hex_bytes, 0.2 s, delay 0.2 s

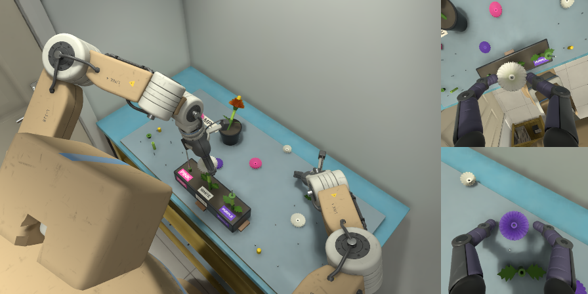R 270 886 583, 18 77 61, 96 0 -28, 67, tips 0 -42 146, 0 41 147. L -62 715 522, 16 99 7, 41 0 -91, 49, tips 0 28 146, 0 -38 146. Base. Camera 917, -3 78 63, 100 4 0

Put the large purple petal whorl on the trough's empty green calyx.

80080080080080080076E8008008008008008007E7801891800800800BA4800800800800800800800800800
